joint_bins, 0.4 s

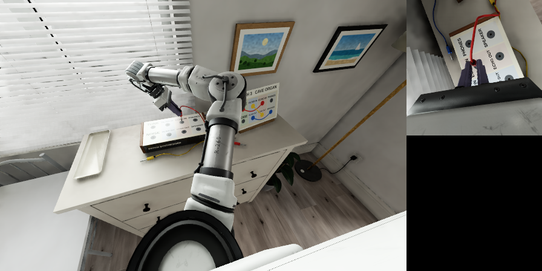R joints 34 112 -98 85 -87 113 -35, 780 -39 117, -10 -56 -83, -99 17 0, 13. Torso joints 675. Base. Head -15 47. Camera 247 -20 506, 66 -17 -73, -25 -97 0

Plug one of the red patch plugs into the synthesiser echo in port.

128 126 126 131 127 127 131 0 128 128 128 128 128 128
